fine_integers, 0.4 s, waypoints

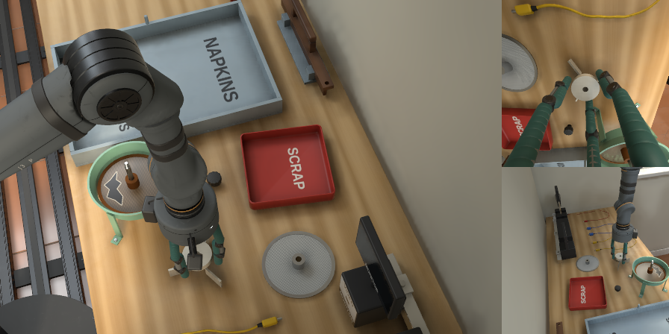R 470 -94 49, 0 0 -100, -81 -59 0, 60. Camera 452 -657 1187, 12 53 -84, 96 -28 -4
46996,-9405,4883,27999,-14160,-32,5962

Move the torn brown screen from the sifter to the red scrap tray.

46686,-8817,10239,28005,-14159,-22,6735
